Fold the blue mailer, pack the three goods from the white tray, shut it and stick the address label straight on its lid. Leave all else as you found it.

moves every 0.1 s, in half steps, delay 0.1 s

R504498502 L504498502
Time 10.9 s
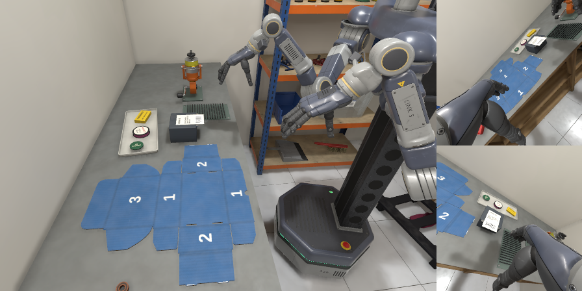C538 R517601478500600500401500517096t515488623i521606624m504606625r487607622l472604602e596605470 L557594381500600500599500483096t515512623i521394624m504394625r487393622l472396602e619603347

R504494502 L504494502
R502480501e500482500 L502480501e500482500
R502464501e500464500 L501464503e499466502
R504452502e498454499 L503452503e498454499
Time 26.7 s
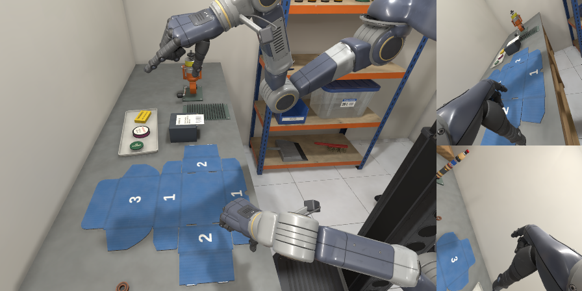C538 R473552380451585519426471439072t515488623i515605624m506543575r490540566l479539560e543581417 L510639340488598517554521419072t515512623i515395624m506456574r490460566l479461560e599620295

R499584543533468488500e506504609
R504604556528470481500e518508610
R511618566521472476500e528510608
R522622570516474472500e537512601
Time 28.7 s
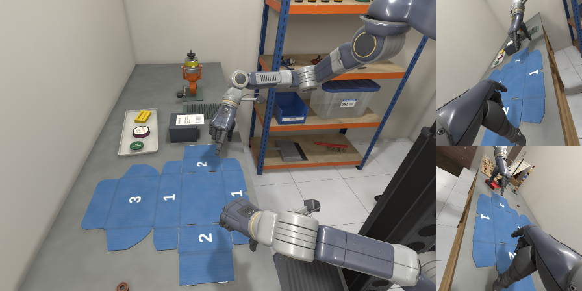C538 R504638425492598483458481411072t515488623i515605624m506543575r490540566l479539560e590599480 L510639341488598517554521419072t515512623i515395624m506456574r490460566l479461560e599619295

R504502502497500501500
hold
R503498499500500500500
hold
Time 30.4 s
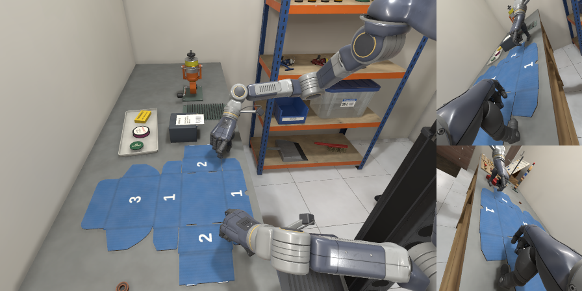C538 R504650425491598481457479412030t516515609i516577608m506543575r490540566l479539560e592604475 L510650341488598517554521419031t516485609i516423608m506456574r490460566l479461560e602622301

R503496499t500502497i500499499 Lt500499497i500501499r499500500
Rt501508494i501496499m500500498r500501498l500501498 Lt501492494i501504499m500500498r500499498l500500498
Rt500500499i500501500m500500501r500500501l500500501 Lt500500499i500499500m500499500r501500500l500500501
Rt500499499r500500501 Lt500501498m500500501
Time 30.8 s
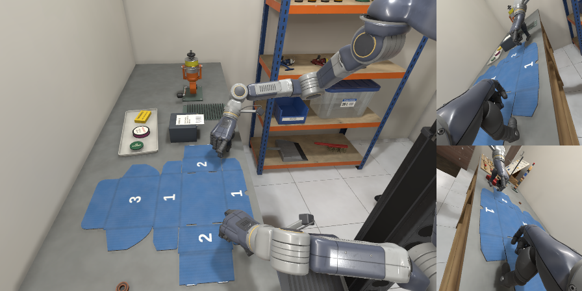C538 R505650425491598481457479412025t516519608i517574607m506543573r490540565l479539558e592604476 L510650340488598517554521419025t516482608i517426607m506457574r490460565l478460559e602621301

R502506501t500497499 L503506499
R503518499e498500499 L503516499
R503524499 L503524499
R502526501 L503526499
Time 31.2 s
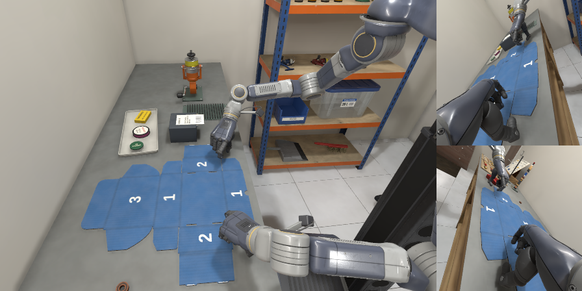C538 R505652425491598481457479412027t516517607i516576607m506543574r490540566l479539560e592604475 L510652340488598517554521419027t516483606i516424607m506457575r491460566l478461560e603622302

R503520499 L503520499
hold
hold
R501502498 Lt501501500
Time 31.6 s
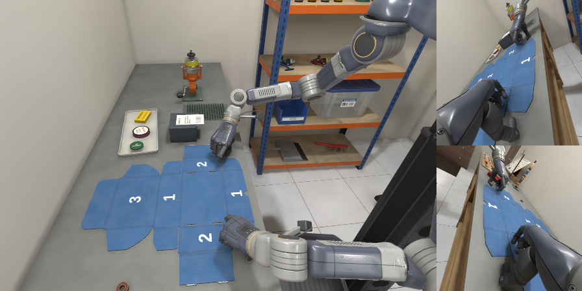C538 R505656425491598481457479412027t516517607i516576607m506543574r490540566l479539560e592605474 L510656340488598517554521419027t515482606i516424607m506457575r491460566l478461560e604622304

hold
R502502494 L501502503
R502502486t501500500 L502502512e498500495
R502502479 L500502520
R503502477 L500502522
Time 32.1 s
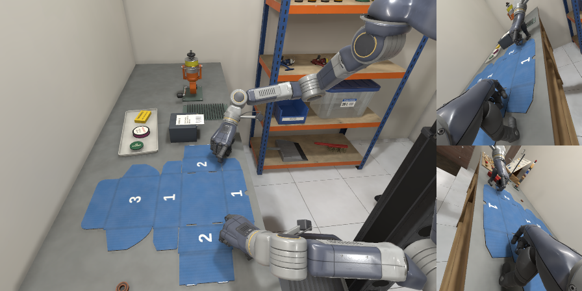C538 R505656424491598481457479412027t516517607i516576607m506543574r490540566l479539560e592605474 L510656341488598517554521419027t516483606i516424607m506457575r491460566l478461560e603622303

R503498482 L501498518
R505490489 L502492512
R505482489 L502482512t502500500
R504472486t502502499 L503472512
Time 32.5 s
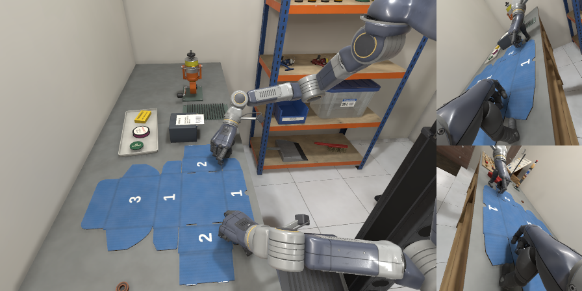C538 R505655421491598482457480412029t515516607i516576607m506543574r490540566l479539560e592605474 L510655344488598516554520419029t515484607i516424607m506457575r491460566l478461560e603622303

R503466482 L504468517t503498499
R506464476t503503498e494490508 L503466523
R506466470e492490508 L503466529t504496499
R504470465t504503498e490492504 L502468536
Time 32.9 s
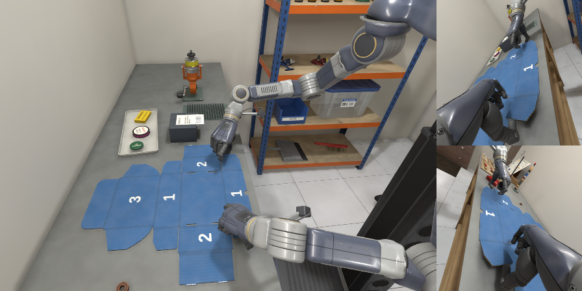C538 R505649420491598482457480412029t514516607i516576607m506543574r490540566l479539560e591604475 L510649345488598516554520419030t514485607i516424607m506457575r491460566l478461560e601622301

R505474459t504503498 L500472541t505496498
R505480457 L501480544t505496498
R504488456 L500488546
R504494456t502498500 L499494548
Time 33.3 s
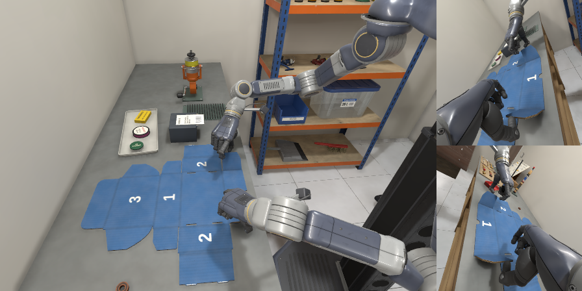C538 R506641413491598482457480412024t517520605i516576607m506543574r490540566l479539560e589602476 L510641352488598517554520418025t516481606i516424607m506457575r491460566l478461560e596620298

R505502457t501497501 L500502546t502502501
R505508457t501496501 L500510541
R507518457t500495501 L500518541t501505502
R505526457 L499526543t500507502
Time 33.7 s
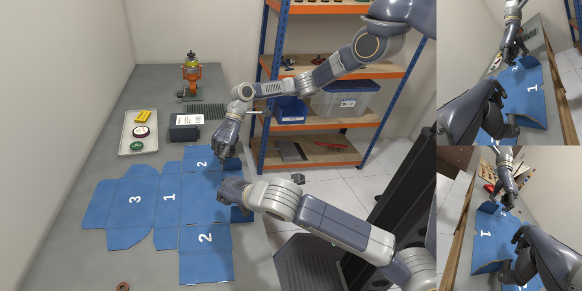C538 R506640404491598481457479412023t518522605i516576607m506543574r490540566l479539560e586602474 L509640361488598517554521419022t518477605i516424607m506457575r491460566l478461560e592620298

R505528459t499497501e492510483 L498526540t499504501
R506534466e496508485 L501532533
R505540478t499498500 L503540523t499501500
R504542491t499499500 L503544508t499501500
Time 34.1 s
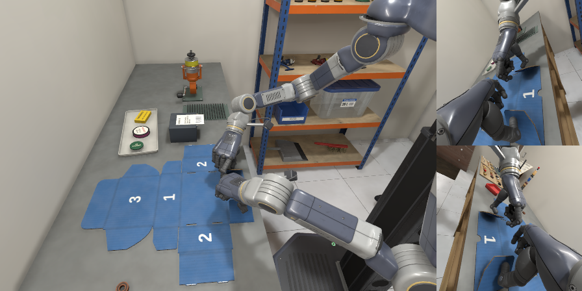C538 R507647395491598481457479412028t517516607i516576607m506543574r490540566l479539560e585605471 L508647370489598517554521419029t518484607i516424607m506457575r491460566l478461560e591621301

R503522493 L502524505
R504486484t499500500i500502501 L503486514t499500500i500498501
R503452484i500503501 L503452514t499499500e467490480
R507428488t499501499i499505500 L505430509
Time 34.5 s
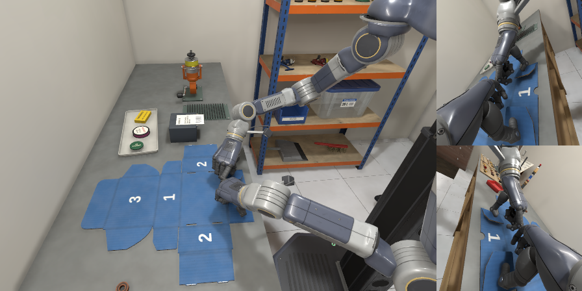C538 R506651394491598481456479413028t516516607i516573607m506543574r490540566l479539560e585606469 L508651371488598518555521419028t517484607i516427607m506457575r491460566l478461560e592621302

R507428509 L510428487i499495500
R505442545504494500500i499506500e495468533 L511442453496504498500i500494500
R500460565509490499500t501500500i500502500e496464535 L510462435493510497500i500498500
R505476554510480498500i500499500e485466526 L514478447489522495500i500501500
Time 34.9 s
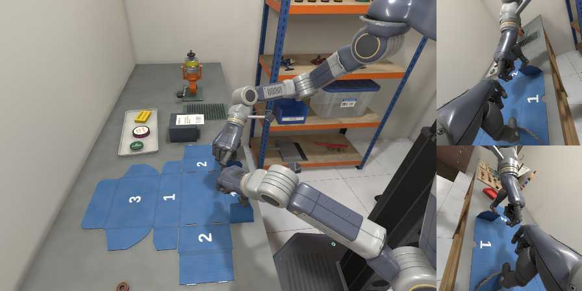C538 R507637399491598481457479412029t515517607i516578608m506543574r490540566l479539560e584602474 L509637367488598518555521419029t516483607i516422608m506457575r491460566l478461560e589619297

R510488537512472497500 L514488462487528495500
R511492526512470497500 L514492473487530495500
R512494523512470497500i500499500 L514494478489530495500
R512494523513472495500 L516494478489528495500
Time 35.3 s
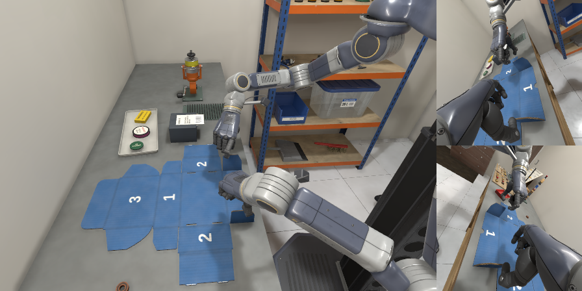C538 R508634408496599488474487404028t516517607i516577608m506543574r490540566l479539560e580595478 L512634357495599511538512408028t516483607i516423608m506457575r491460566l478461560e583614289

R511494515510478496500 L513496484491522496500
R506496507
L503498497
L503498499
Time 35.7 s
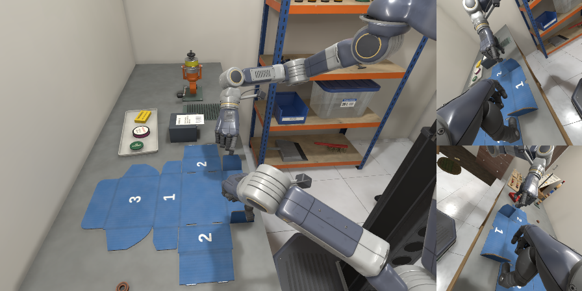C538 R510633412500600494489494401028t516517607i516577608m506543574r490540566l479539560e576591479 L514634354498600505524506403028t516483607i516423608m506457575r491460566l478461560e578610285

R502500501
hold
hold
R503502499 L502502501
hold
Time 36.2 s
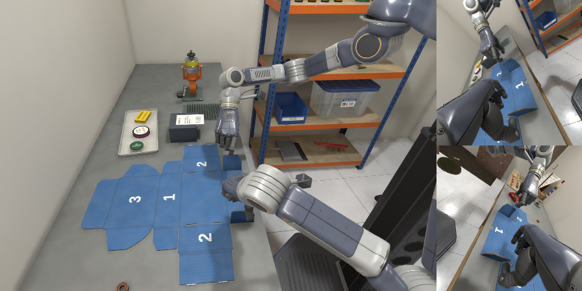C538 R510633412500600494489494401028t516517607i516577608m506543574r490540566l479539560e576591479 L514633354499600506524506403028t516483607i516423608m506457575r491460566l478461560e578610285

hold
R502500501
hold
R503502499t500504500i500496500 L503502499t501495500i501505500
R503520499t500505500i500495500 L502522501t501494500
R501540498i501495500 L499542502498500499500i501505499
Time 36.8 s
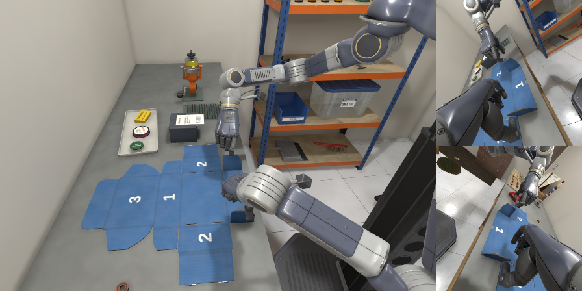C538 R510634412500600494489494401027t516518607i516576608m506543574r490540566l479539560e576591479 L514634354498600506524506403027t516482607i516424608m506457575r491460566l478461560e578611286

R501548498t501503500i501495500e502514490 L501548503i500505500e510508507
R501546498i501495500e501510492 L501544503t500499499i500505500
R501528498i500495500 L502526501t500499499i501505500
Rt500503500i500495500 L503508499t500497500i501505500
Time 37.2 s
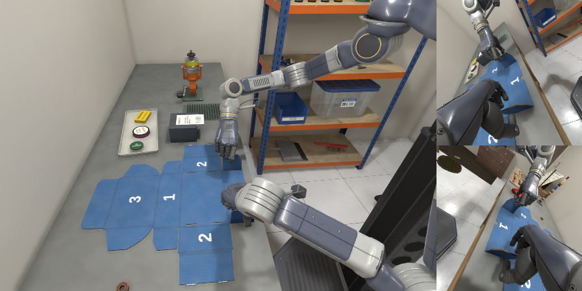C538 R510644412500600494489495401018t517523607i517569608m506543574r490540566l479539560e577594477 L514644354499600505524505403018t517477607i517431608m506457575r491460566l478461560e581613287

Rt500504500i500495500 Lt500496500i500505500
Rt500504500i501495500 Lt500496500i500505500
Rt501504500i501495500 Lt501496500i501505500
Rt500504500i500495500 Lt501497500i501505500
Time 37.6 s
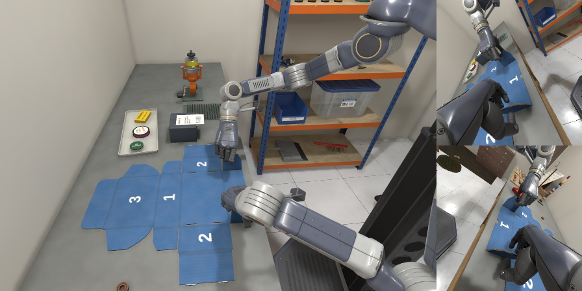C538 R510645412500600494489494401011t517526607i518563608m506543574r490540566l479539560e577595477 L514645354499600505524505403011t517473606i518437608m506457574r491460566l478461560e582613288

Rt500504500i500495500 Lt500496500i500505500
Rt500504500i501495500 Lt500496500i500505500
Rt500504500i501495500 Lt500496500i501505500
Rt500504500i501495500 Lt500496500i501505500
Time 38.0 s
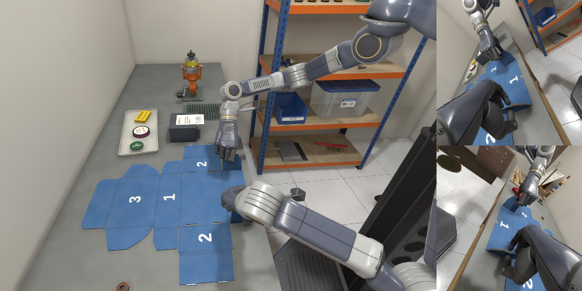C538 R510645412500600494489494401003t517531607i519557608m506543574r490540566l479539560e577595477 L514645354499600505524505403004t517469607i518443608m506457574r491460566l478461560e582613288

Rt500504499 Lt500496500i500504500
Rt500502499i500498499 Lt500500499i500501499
Rt500502498i500498498m500500499l500500499 Lt501497497i501504497m500500498r499500499l501500498
R503500499t501506496i501494496m500500497r500500497l501500498 Lt501492495i502507495m500500497r500500497
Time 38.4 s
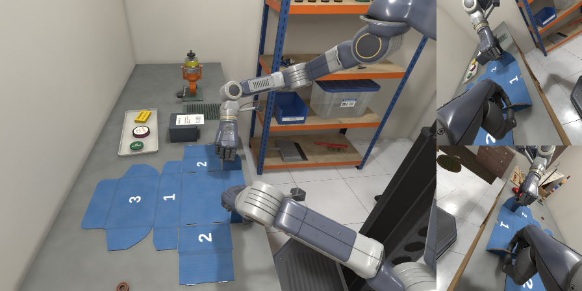C538 R510645412500600494489494401000t517535607i519552608m506544574r490540566l479539560e577595477 L514645354499600505524505403000t517466607i519448608m506457575r491460566l478461560e582613288

Rt502510494i502491494l501500497 Lt501489494i502509494m500500497r500500497l501500497
Rt502511494i502490494m500500497r500500497 Lm500500497r500500497
Rt501512494i502489493m500500497r500500497l501500497 Lt501488495i501511494m500500497r500500497l500500498
Rm500500497r500500497 Lm500500497r500500497l500500498
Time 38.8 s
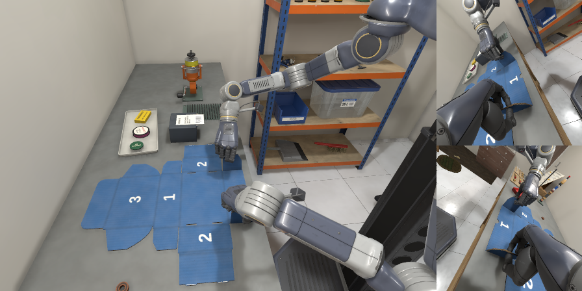C538 R510645412500600494489494401000t517536606i519551607m506544571r490540563l479539557e577595477 L514645354499600505524505403000t517464605i519449607m506457571r490460562l479460557e582613288

R502498501502500501500m500500497r500500497l500500498 Lt502488494m500500497r500500497l500500498
Rm500500497r500500497l500500498 Lm500500497r500500497l500499498
R513500499500502500500 L508500497500502500500
R534500497500506500500m500500497r500501498l500501498 L518500494500506500500m500500497r500499498l500499498
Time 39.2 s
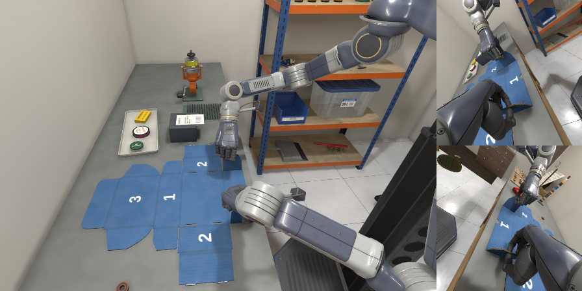C538 R510645412500600495489495401000t517536606i520551607m506544567r491540560l479539554e577595477 L514645354499600505524505403000t517464606i519449607m506456567r491460559l479460554e582613288

R553498494500512500500 L530500491500510500500
R562498492500514500500 L537500490500514500500
R562500492502512501500m500501498r499501499l500501499e557516509 L537500490500514500500i503511492m500499498r499499499l500499498
R556500491502512501500e551512509 L532500492500512500500
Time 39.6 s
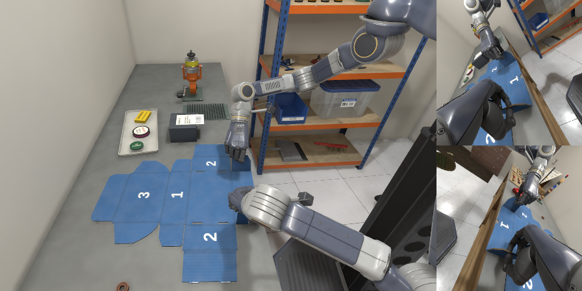C538 R520645410499600494482494402000t517536606i520551607m507544564r491541558l479540552e588599478 L519645353499600506517506402000t517464606i519449608m506456564r491459557l478459552e586614288

R538498492501510498500 L520500493498508499500
R517498496t502511494r500501499l500501499 L510500496m500499500r500498499
hold
hold
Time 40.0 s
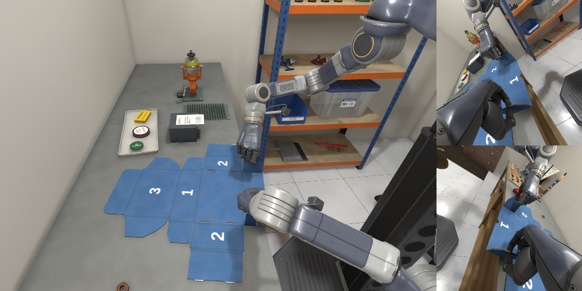C538 R528645409499600495475495403000t517536606i520551607m507545563r490542557l478541551e596601480 L524645352500600505510505401000t517464606i519449607m506455563r490458556l478458551e588615288

Rt501509496i501491495r500501500 Lt502491495i502509494
Rt500503498i500497498r500501500 Lt501497498i501503498
Rt500499500i500501500r500499500 Lt500501500i500499500r500501500
Rt500498500i500502500r500499500 Lt500502500i500498500
Rt500496501i500503500 Lt500503500i499497500
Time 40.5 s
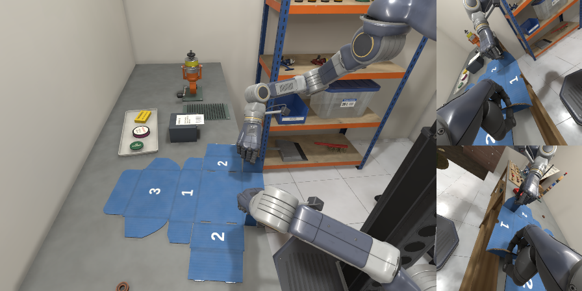C538 R528645409499600495475495403000t517535606i520552607m507545563r490542556l478542551e596601480 L524645351500600505510505401000t517465606i520449607m506455563r490457556l478458551e588615287

Rt500495501i500504500 Lt500505500i499496500
Rt499490500i498514500m500499505r500498503l500499501 Lt500510501i498485500m500501505r500502503l500502504
Rt498483501i497521500m500498507r500499506l501498505 L502498501t498517502i497481500m500500505r500501506l500501503
Rt499490499i497518500m500498507l500499504 Lt498512501i498482500m500500506r500501505l501502505
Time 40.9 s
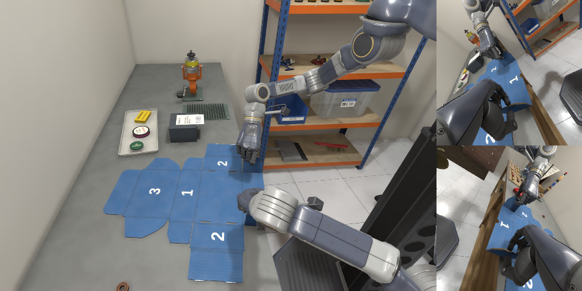C538 R528645409499600495475495403008t517529607i519558608m507544564r490541557l478541551e596601480 L524645351500600505510505401008t517471606i518442607m506455564r490459557l478459552e588615287

Rt500494499m500500506r500500503l500499503 Lt500506499m500500506l501501503
Rr500500502l500499504 Lt500500499m500501505r500499504
Rm500501503r500500502l501499504 Lm500501504l500500502
Rr500500502 Lr500500502
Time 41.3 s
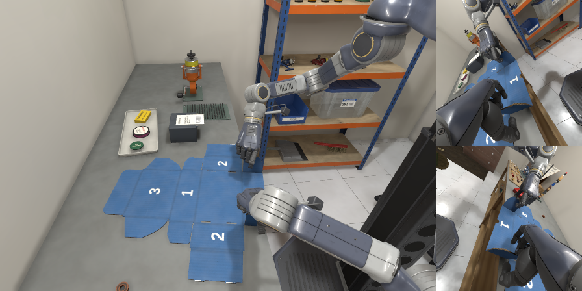C538 R528645409499600495475495403027t516518606i516576608m507543573r490540562l478539556e596601480 L524645352500600505510505401028t516483607i516424607m506456572r490460562l479461556e588615287

Rr500500502 Lr500500502l500500502
Rr500500502l500500501 Lr500501501l500500502
Lt501500500r500501501
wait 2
R503496499 L503496499
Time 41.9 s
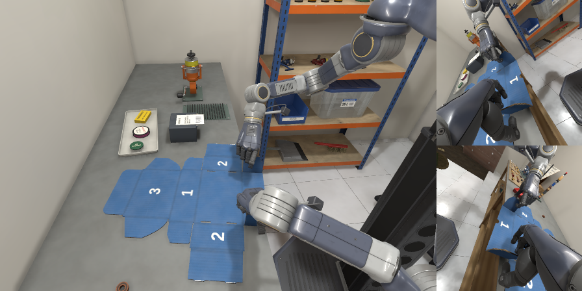C538 R528645409499600495475495403028t516517606i516576608m506544574r490540566l479539560e596601480 L524645352500600505510505401027t516482607i516424607m506456574r490460566l478461559e588615287

R503478499 L503478499
R502456501 L500456500
R502446501 L502446501
R496450500499502502500 L496450500502498501500
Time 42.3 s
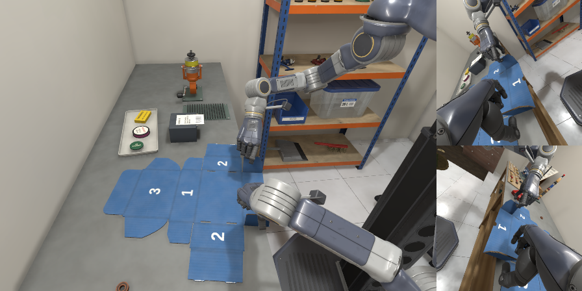C538 R528639409499600495475495403028t516517606i516576608m506544574r490540566l479539560e595600481 L524638352500600505510505401027t516482607i516424607m506456574r490460566l478461559e586614286

R465466505494512504500 L463466500506488502500
R430484511490524504500e478498495 L431484499510476502500e469486496
R414494513487530505500e474500489 L414494498514470504500e470488500
R411498514487530505500e476504485 L409498498514470504500
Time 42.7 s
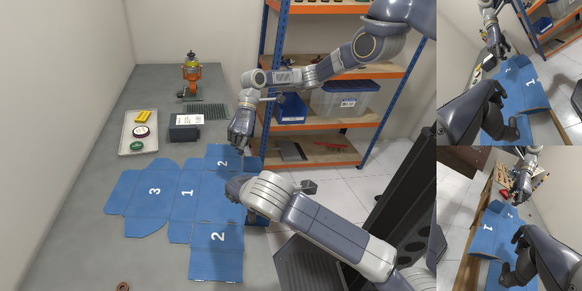C538 R517632410496599490464489407028t516517606i516576608m506544574r490540566l479539560e591598481 L513632352497599510523510403027t516482607i516424607m506456574r490460566l478461559e580611284

R412504517489528506500e473506482 L410504496513472505500
R413512521491526507500e468504482 L410512492511474505500
R418528528494518504500 L416528484507482503500
R424544535497508503500 L421544477503492503500
